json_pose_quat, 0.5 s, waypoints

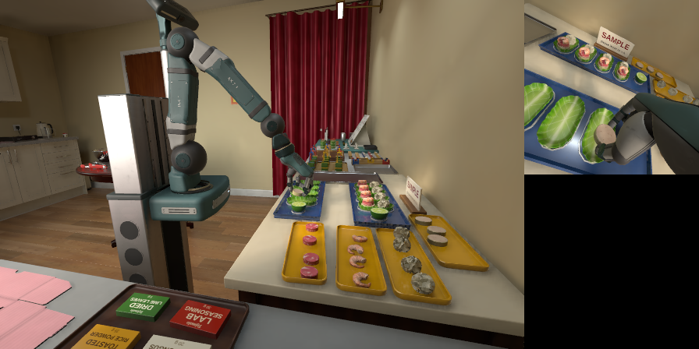R 415 44 56, -16 28 -95, 91 -34 -25, 19, tips 15 23 124, 15 70 125, 6 44 69. Base. Camera 425 -799 314, -15 96 -23, 99 14 -4
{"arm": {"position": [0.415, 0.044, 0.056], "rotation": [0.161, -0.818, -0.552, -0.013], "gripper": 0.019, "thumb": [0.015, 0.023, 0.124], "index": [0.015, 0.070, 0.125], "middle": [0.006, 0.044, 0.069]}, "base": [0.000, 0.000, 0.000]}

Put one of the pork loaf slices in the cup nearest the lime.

{"arm": {"position": [0.408, 0.053, 0.034], "rotation": [0.167, -0.815, -0.555, -0.009], "gripper": 0.005, "thumb": [0.016, 0.026, 0.124], "index": [0.015, 0.067, 0.125]}}
